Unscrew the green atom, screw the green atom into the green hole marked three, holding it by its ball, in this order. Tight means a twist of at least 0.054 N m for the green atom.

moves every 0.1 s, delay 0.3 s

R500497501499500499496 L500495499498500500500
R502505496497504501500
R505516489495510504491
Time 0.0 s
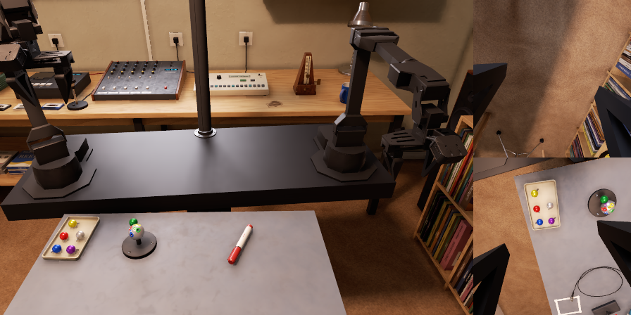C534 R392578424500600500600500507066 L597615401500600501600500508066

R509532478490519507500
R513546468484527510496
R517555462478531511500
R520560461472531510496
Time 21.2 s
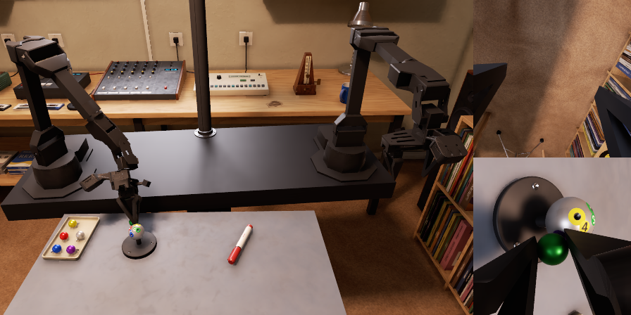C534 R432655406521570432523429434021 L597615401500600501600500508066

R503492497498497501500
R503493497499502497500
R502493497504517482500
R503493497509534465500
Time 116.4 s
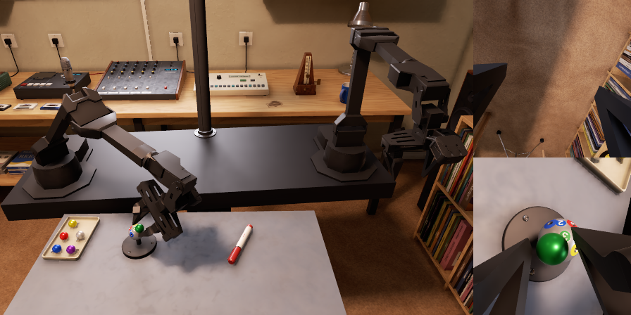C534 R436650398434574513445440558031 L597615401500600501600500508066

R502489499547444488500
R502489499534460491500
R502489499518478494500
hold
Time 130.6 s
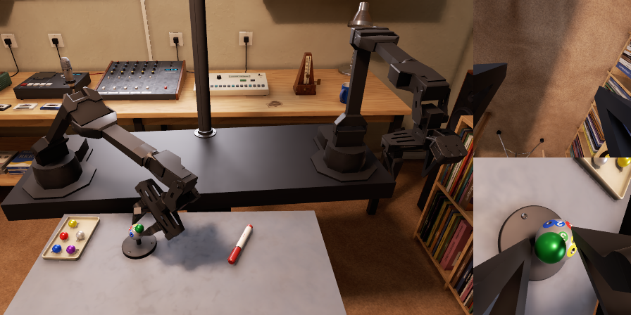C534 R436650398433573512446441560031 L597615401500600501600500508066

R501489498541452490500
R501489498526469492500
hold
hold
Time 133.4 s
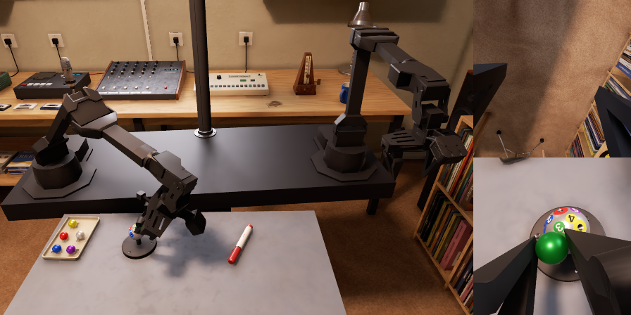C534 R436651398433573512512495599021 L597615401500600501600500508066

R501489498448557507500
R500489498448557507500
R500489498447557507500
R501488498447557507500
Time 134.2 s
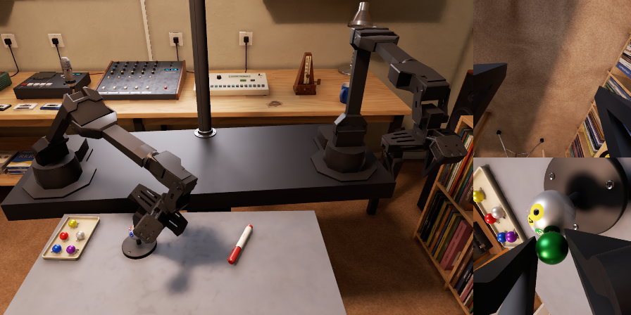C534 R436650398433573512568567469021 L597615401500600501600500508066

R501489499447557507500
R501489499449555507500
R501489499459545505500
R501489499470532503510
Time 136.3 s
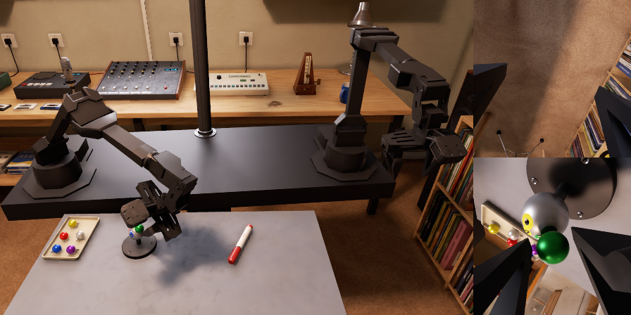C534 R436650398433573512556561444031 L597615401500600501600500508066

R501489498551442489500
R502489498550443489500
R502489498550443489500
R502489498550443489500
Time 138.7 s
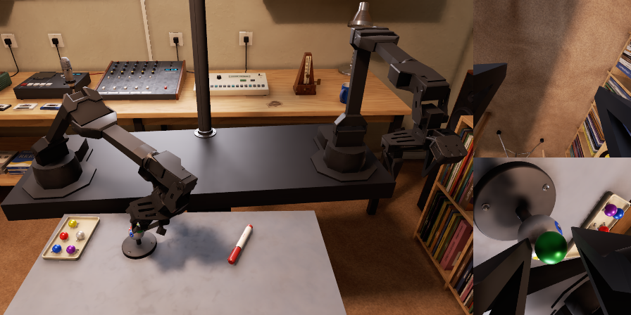C534 R436650398433573512439455434031 L597615401500600501600500508066

R501489498498500498495
hold
R501489497496503498500
R501488497482518501495
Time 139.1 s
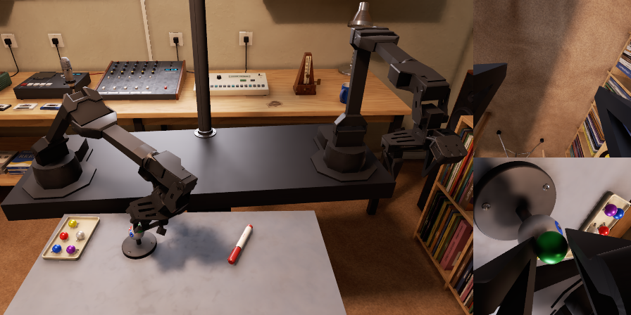C534 R436650398433573512439455434022 L597615401500600501600500508066

R501488497466535504495
R501487497454549506504
R502487497449555507500
R501487497447556507500
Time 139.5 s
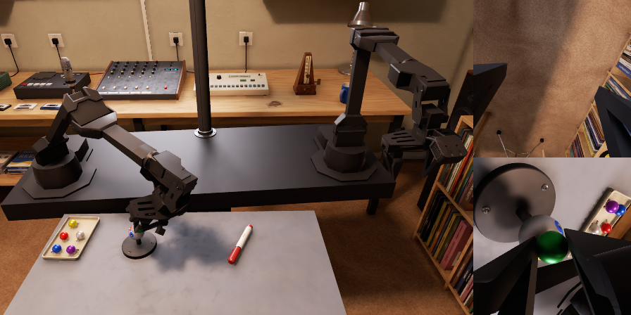C534 R436650399433573512437453438021 L597615401500600501600500508066

R501487496447557507500
R501487496447557507500
R501487496447557507500
R501487497446557507500
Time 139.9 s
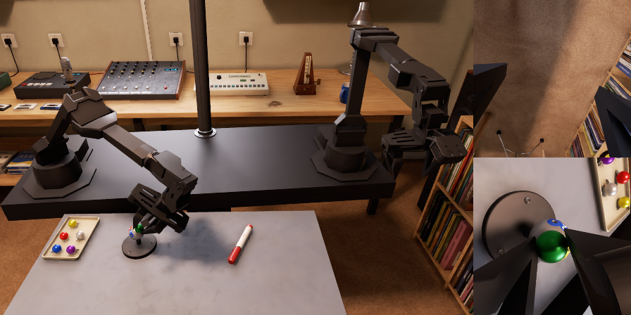C534 R436650399433573512427432510021 L597615401500600501600500508066

R501487497446558507500
R501487497447558507500
R501487498447557507500
R501487498447557507500
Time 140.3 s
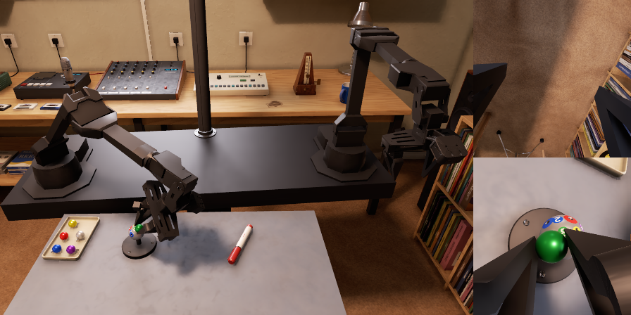C534 R436650399433573512464454581021 L597615401500600501600500508066

R501487498447557507500
R501487498447557507500
R501487498447557507500
R501487498447557507500
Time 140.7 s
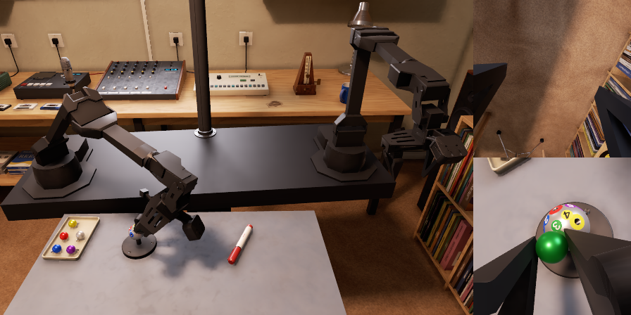C534 R436650398433573512535517592021 L597615401500600501600500508066

R501487498448557507500
R501487499447557507500
R501488499447557507500
R501488498447557507500
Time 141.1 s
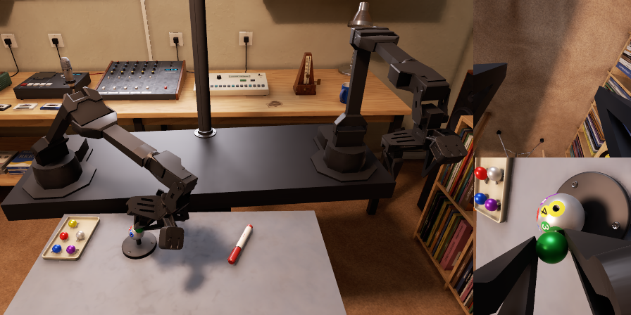C534 R436650398433573512572561532021 L597615401500600501600500508066

R501488498447557507500
R501488498447557507500
R501488498447558507500
R501488498447557507500
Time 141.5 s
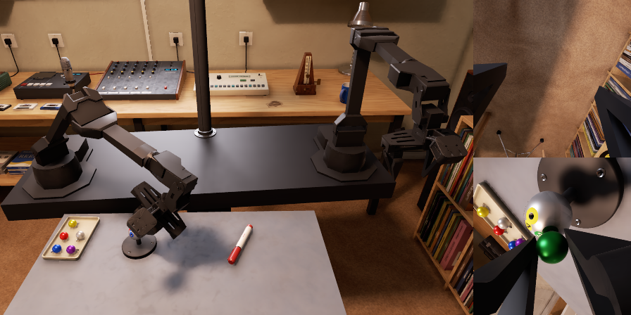C534 R436650398433573512560563450021 L597615401500600501600500508066

R501488498449555507500
R501488498458545505500
R501488498470532503510
R501488498482518501500
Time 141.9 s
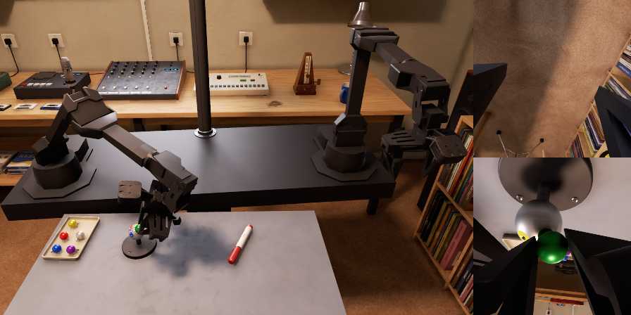C534 R436650398433573512505520402021 L597615401500600501600500508066

hold
hold
R501488498500498498500
R501488498514483495500
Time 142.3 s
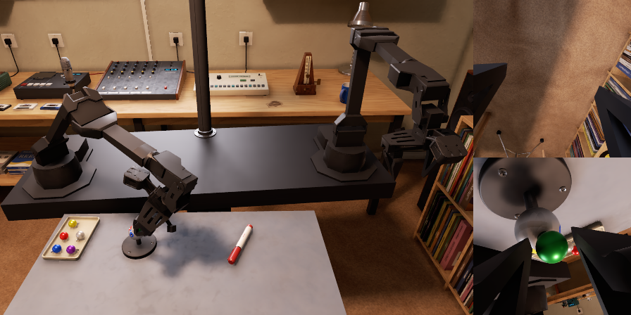C534 R436650398433573512470488405031 L597615401500600501600500508066

R501488498530465492500
R501488498543451490500
R501488498548445489500
R501488498550443489500
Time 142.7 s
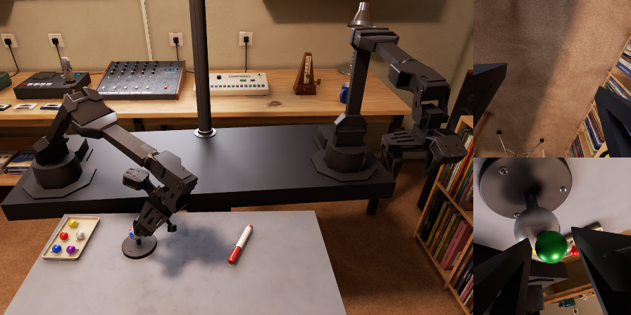C534 R436650398433573512478496403031 L597615401500600501600500508066

R501488498550443489500
R501488498550443489500
R501488498550443489500
R501488498550443489500
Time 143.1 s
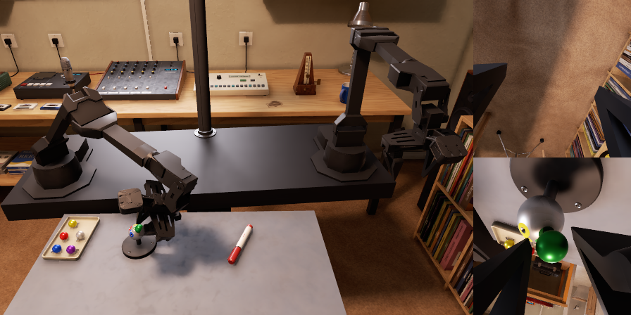C534 R436650398433573512537547420031 L597615401500600501600500508066

R501488498550443489500
R502488498550443489500
R502488498550443489500
R502488498550443489500
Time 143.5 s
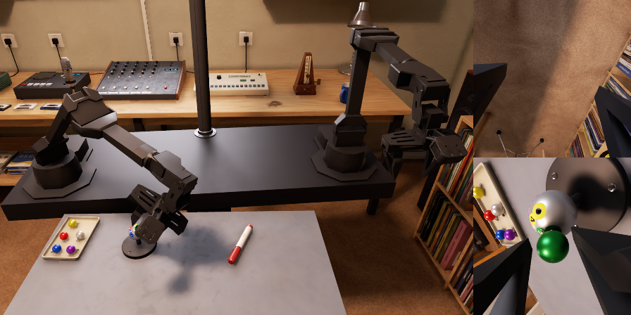C534 R436650398433573512573568495031 L597615401500600501600500508066

R502488498550443489500
R502489498550443489500
R502489498550443489500
R502489498550443489500
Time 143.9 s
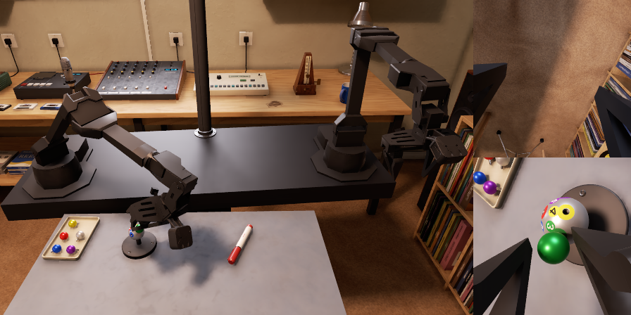C534 R436650398433573512555539573031 L597615401500600501600500508066

R502488498550443489500
R502488498550443489500
R502488498550443489500
R502489498550443489500
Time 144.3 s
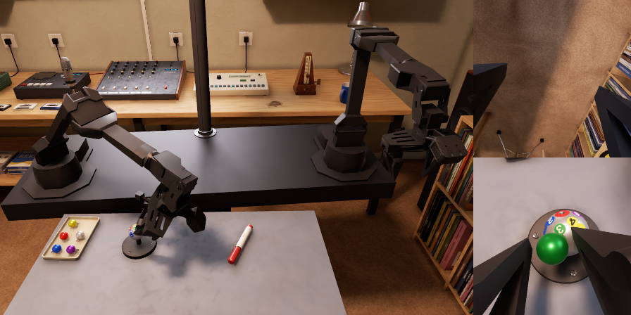C534 R436650398433573512506489599031 L597615401500600501600500508066

R502489498550443489500
R502489498550443488500
R501489498550442488500
R501489498550443488500
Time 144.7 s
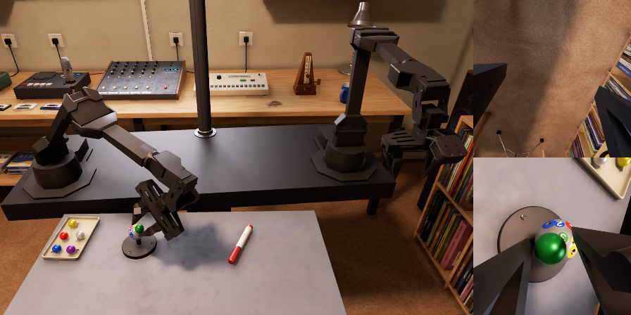C534 R436650398433573512442438552031 L597615401500600501600500508066

R501489498547445489500
R501489498534461492500
R501489498518478494500
hold
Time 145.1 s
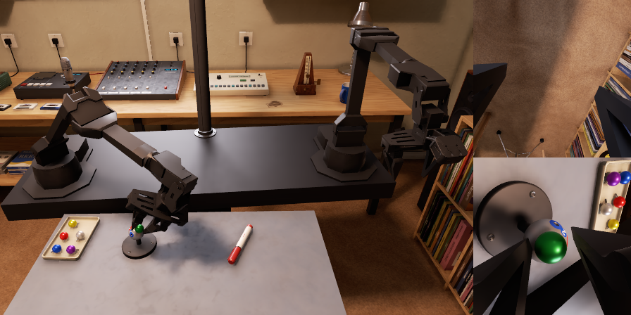C534 R436650398433573512428439468031 L597615401500600501600500508066

hold
R501489498499499498495
hold
R501489498498500498495
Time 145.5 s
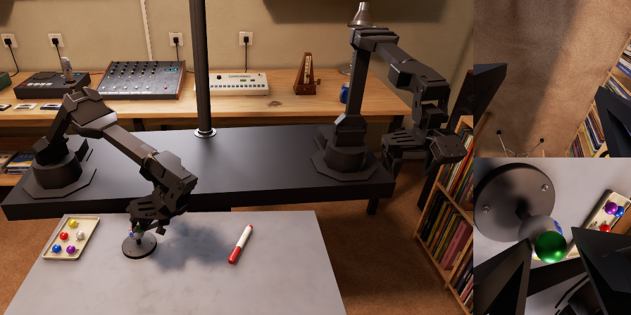C534 R436650398433573512438453437031 L597615401500600501600500508066

hold
R501489497498500498495
hold
R501489497495503498495
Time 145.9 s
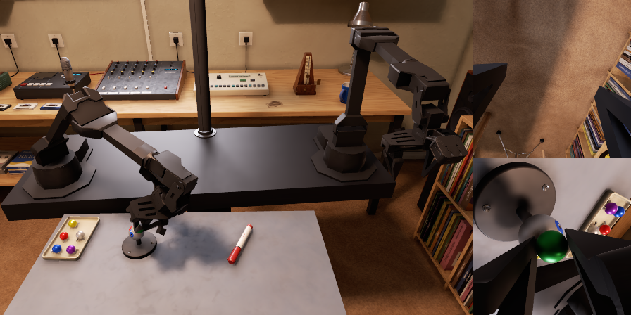C534 R436650399433573512438454436022 L597615401500600501600500508066

R501488497482518500504
R501488497466535503500
R502488497454549505500
R501488497449555506500
R502488497448556506500
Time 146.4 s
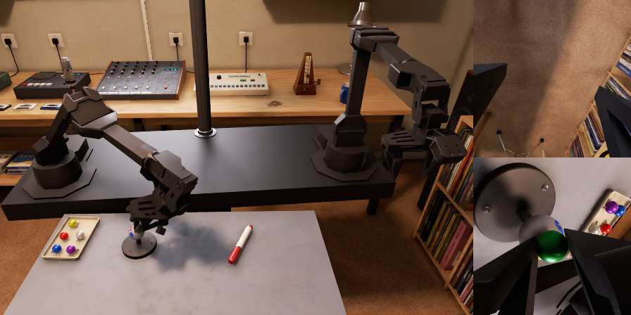C534 R436650399433573512436451441021 L597615401500600501600500508066

R502488497447556507500
R501488497447557507500
R501488497447557507500
R501487497447557507500
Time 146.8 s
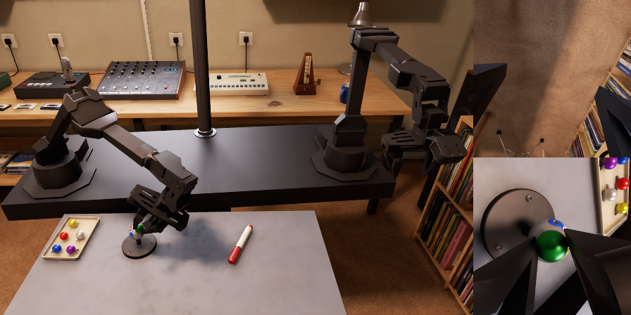C534 R436650399433573512428432513021 L597615401500600501600500508066

R500487497447557507500
R500487497447557507500
R501487497447557507500
R501487498447557507500
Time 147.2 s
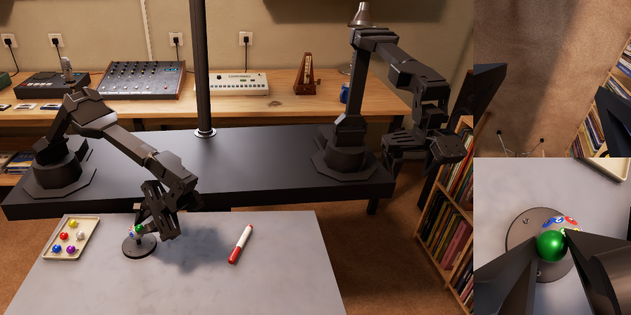C534 R436650399433573512466456583021 L597615401500600501600500508066

R501487498448557507500
R501487498448557507500
R501487498448557507500
R501488498447557507500
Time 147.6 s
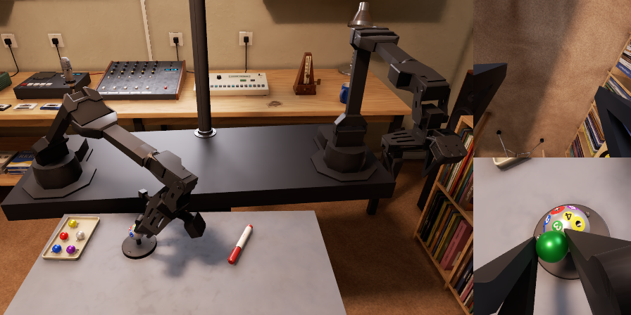C534 R436650398433573512528511595021 L597615401500600501600500508066

R501488497447557507500
R501488497447557507500
R501488497447557507500
R501488497447557507500
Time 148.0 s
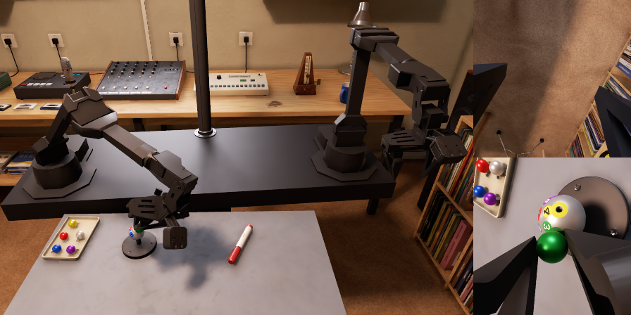C534 R436650398433573512570558541021 L597615401500600501600500508066

R501487497447557507500
R501487497447557507500
R501487497447557507500
R501487497447557507500
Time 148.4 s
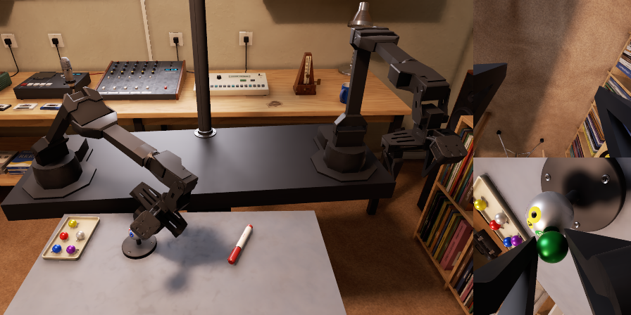C534 R436650398433573512564565458021 L597615401500600501600500508066

R501488498449555506500
R501488498458545505500
R501488497470532503510
R501488497482518501500
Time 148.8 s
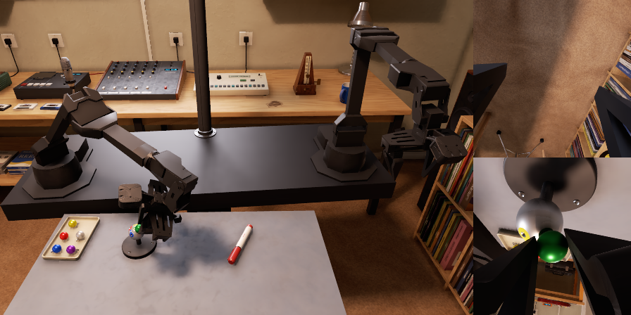C534 R436650398433573512513527404021 L597615401500600501600500508066

hold
hold
R502488497500498497500
R502488498514483495500
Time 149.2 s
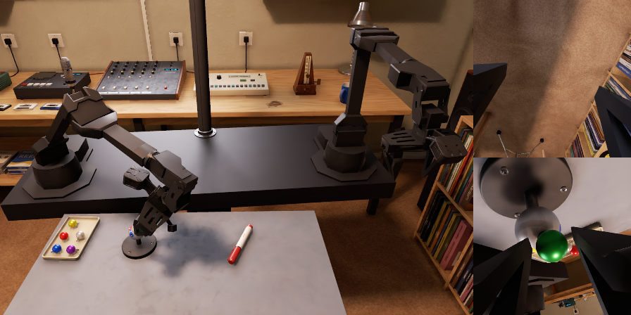C534 R436650398433573512472489405031 L597615401500600501600500508066

R501488497530465492500
R501488497543451490500
R501488497548445489500
R502488497549444489500
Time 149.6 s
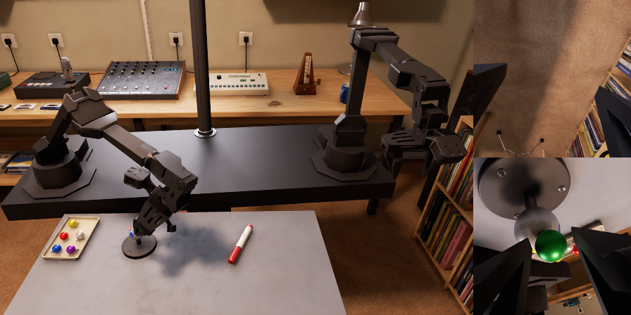C534 R436650398433573512474491404031 L597615401500600501600500508066

R502488498550443489500
R502488498550443489500
R502488498550443489500
R502488498550443489500
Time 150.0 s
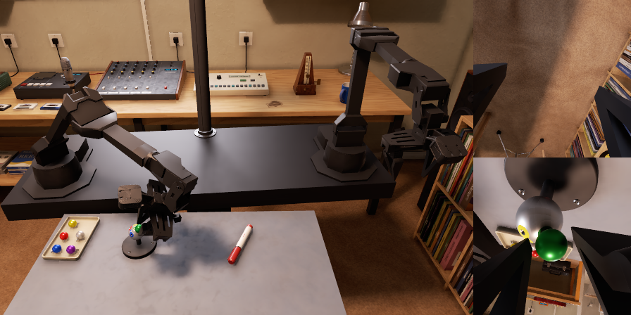C534 R436650398433573512530541414031 L597615401500600501600500508066

R502488498550443489500
R502488498550443489500
R502488498549443489500
R502488498549443489500
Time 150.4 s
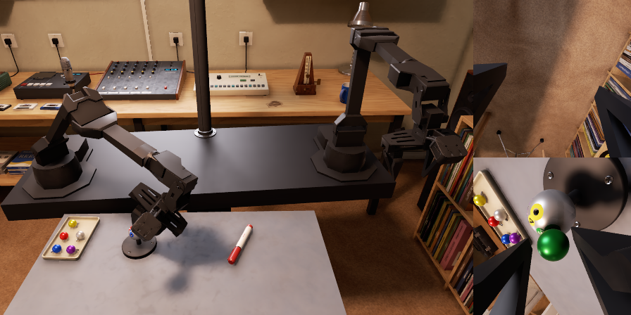C534 R436650398433573512571568484031 L597615401500600501600500508066

R502488498549443489500
R502488498550443489500
R502488498550443489500
R502488498550443489500
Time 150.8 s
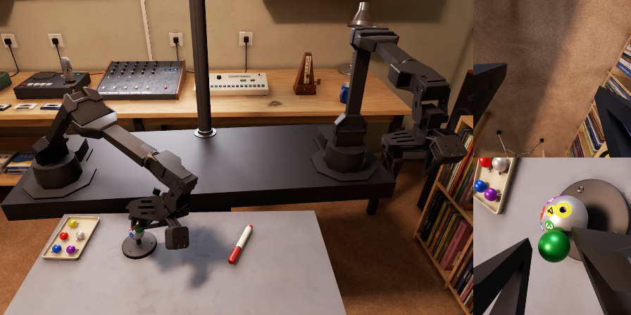C534 R436650398433573512565551557031 L597615401500600501600500508066

R502489498550443489500
R502489498550443489500
R502489498550443489500
R502489498550443489500
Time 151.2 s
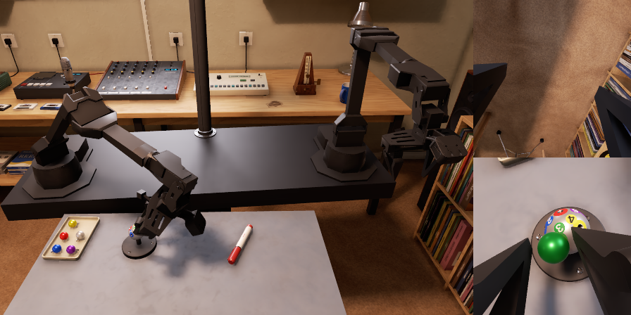C534 R436650398433573512514497599031 L597615401500600501600500508066

R502488498550443489500
R502489498550443489500
R502489498550443489500
R502488498550443489500
